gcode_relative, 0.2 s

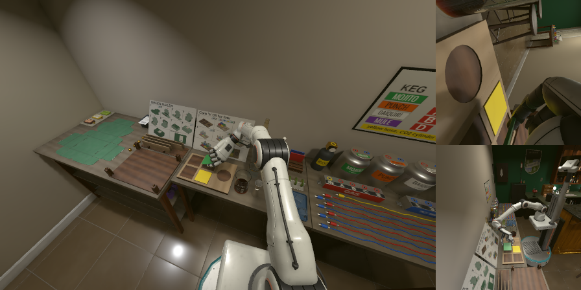R 625 363 82, 8 69 -72, -99 11 -1, 55, tips 21 14 177, 21 117 178, 9 64 89, -14 61 79, -31 60 72. Base. Camera 23 177 816, 70 17 -69, 24 -97 0

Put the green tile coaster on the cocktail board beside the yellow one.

G91 G1 X0.0 Y0.0 Z0.0 A0.0 B0.0 C0.0 S39.7
